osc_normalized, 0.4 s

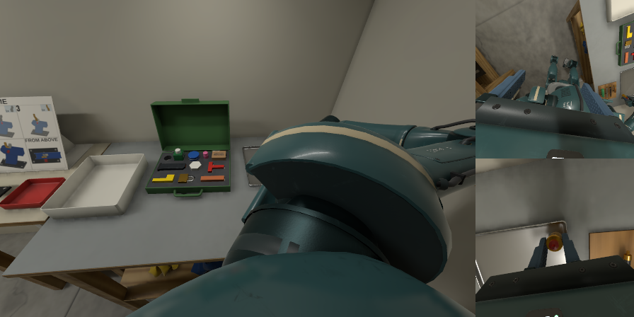R 14 -662 43, -22 -19 -96, -63 78 -1, 29. L 309 169 563, 0 0 -100, 0 -100 0, 110. Base. Head -60 41. Camera 71 -73 518, 38 -66 -65, -87 -50 0

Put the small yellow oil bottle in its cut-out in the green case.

[0.011, 0.006, 0.087, 0.000, 0.000, 0.014, 0.56, 0.000, 0.000, 0.000, 0.000, 0.000, 0.000, -1.00, 0.000, 0.000, 0.000, 0.000, 0.000]
